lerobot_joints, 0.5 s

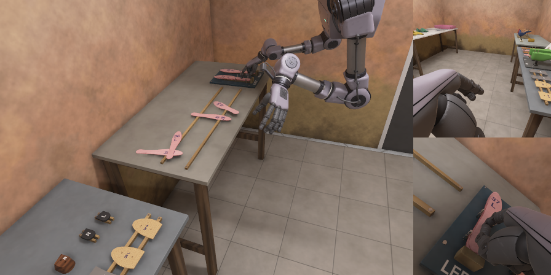R joints -21 25 106 7 -50 28, 373 -415 839, 0 0 -100, 97 -25 0, 0, tips 33 78 95, 26 110 121, 5 40 64, -11 38 59, -27 36 54. L joints -18 -3 133 -51 -88 105, 328 399 1053, 58 21 -79, 27 -96 -5, 96, tips 15 12 123, 26 -105 124, 5 -106 125, -16 -106 122, -40 -102 103. Torso joints 639. Base. Camera 335 1292 1628, 17 -79 -58, -99 -15 -9
{"right_j1.pos": -20.9, "right_j2.pos": 24.8, "right_j3.pos": 105.8, "right_j4.pos": 6.8, "right_j5.pos": -49.8, "right_j6.pos": 28.2, "right_grip.pos": 0, "right_thumb_x.pos": 32.6, "right_thumb_y.pos": 78.3, "right_thumb_z.pos": 94.9, "right_index_x.pos": 26.4, "right_index_y.pos": 109.9, "right_index_z.pos": 121.0, "right_middle_x.pos": 5.0, "right_middle_y.pos": 40.5, "right_middle_z.pos": 63.8, "right_ring_x.pos": -11.2, "right_ring_y.pos": 37.7, "right_ring_z.pos": 58.6, "right_little_x.pos": -26.9, "right_little_y.pos": 36.3, "right_little_z.pos": 54.1, "left_j1.pos": -17.9, "left_j2.pos": -3.5, "left_j3.pos": 133.4, "left_j4.pos": -50.7, "left_j5.pos": -87.6, "left_j6.pos": 105.2, "left_grip.pos": 100, "left_thumb_x.pos": 15.0, "left_thumb_y.pos": 12.0, "left_thumb_z.pos": 123.1, "left_index_x.pos": 25.9, "left_index_y.pos": -105.4, "left_index_z.pos": 124.4, "left_middle_x.pos": 5.0, "left_middle_y.pos": -106.2, "left_middle_z.pos": 125.3, "left_ring_x.pos": -16.1, "left_ring_y.pos": -106.4, "left_ring_z.pos": 121.7, "left_little_x.pos": -39.7, "left_little_y.pos": -102.0, "left_little_z.pos": 103.2, "t1.pos": 639.2, "forward.pos": 0.0, "left.pos": 0.0, "turn_left.pos": 0.0}

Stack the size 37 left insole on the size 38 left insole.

{"right_j1.pos": -22.3, "right_j2.pos": 24.7, "right_j3.pos": 106.7, "right_j4.pos": 6.0, "right_j5.pos": -49.2, "right_j6.pos": 28.9, "right_grip.pos": 0, "right_thumb_x.pos": 32.5, "right_thumb_y.pos": 78.3, "right_thumb_z.pos": 94.9, "right_index_x.pos": 26.5, "right_index_y.pos": 110.5, "right_index_z.pos": 121.0, "right_middle_x.pos": 5.0, "right_middle_y.pos": 40.5, "right_middle_z.pos": 63.7, "right_ring_x.pos": -11.1, "right_ring_y.pos": 37.7, "right_ring_z.pos": 58.5, "right_little_x.pos": -26.8, "right_little_y.pos": 36.3, "right_little_z.pos": 54.0, "left_j1.pos": -18.0, "left_j2.pos": -3.5, "left_j3.pos": 133.5, "left_j4.pos": -50.7, "left_j5.pos": -87.6, "left_j6.pos": 105.2, "left_grip.pos": 100, "left_thumb_x.pos": 15.0, "left_thumb_y.pos": 11.9, "left_thumb_z.pos": 123.1, "left_index_x.pos": 25.9, "left_index_y.pos": -105.4, "left_index_z.pos": 124.4, "left_middle_x.pos": 5.0, "left_middle_y.pos": -106.2, "left_middle_z.pos": 125.3, "left_ring_x.pos": -16.1, "left_ring_y.pos": -106.4, "left_ring_z.pos": 121.7, "left_little_x.pos": -39.7, "left_little_y.pos": -102.0, "left_little_z.pos": 103.2, "t1.pos": 639.2, "forward.pos": 0.0, "left.pos": 0.0, "turn_left.pos": 0.0}
